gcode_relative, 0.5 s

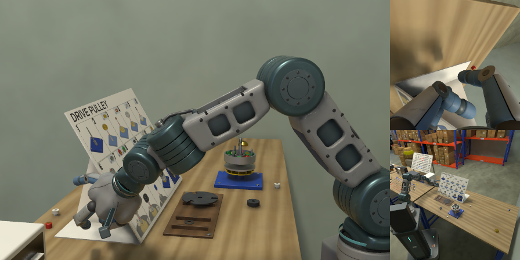R 566 -378 75, 8 -72 -68, 8 -68 73, 53, tips 0 29 121, 20 0 158, 0 100 154, -20 0 158. Base. Camera 952 494 473, -59 -78 -21, -80 60 1

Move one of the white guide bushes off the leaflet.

G91 G1 X-1.7 Y-2.0 Z-1.1 A0.0 B-0.1 C-0.2 S52.6
